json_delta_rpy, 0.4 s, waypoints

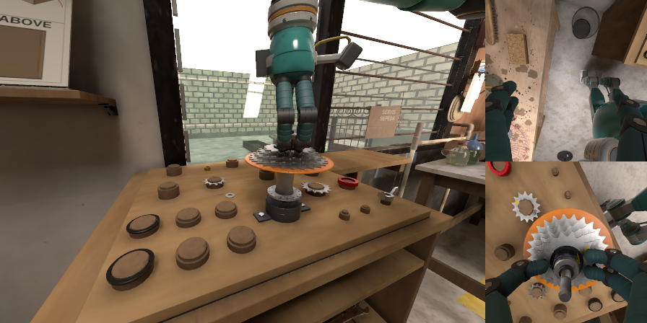R 367 -235 130, 0 -6 -100, -80 60 -4, 42, tips 0 -30 130, 12 29 131, -12 29 130. L 301 367 361, 0 0 -100, 0 -100 0, 126, tips 0 75 145, 12 -74 147, -12 -74 147. Base. Head -30 16. Camera 180 -47 179, 83 -48 -27, -50 -87 0

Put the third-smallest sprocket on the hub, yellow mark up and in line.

{"right": {"position": {"x": 0.0, "y": 0.1, "z": 35.7}, "grip": 0.34, "thumb": {"thumb_x": 0.0, "thumb_y": 0.2, "thumb_z": 0.1}, "index": {"index_x": 0.0, "index_y": -0.3, "index_z": -0.1}, "middle": {"middle_x": 0.0, "middle_y": -0.2, "middle_z": 0.1}}, "base": {"forward": -0.1, "left": 0.0, "turn_left": 0.0}}
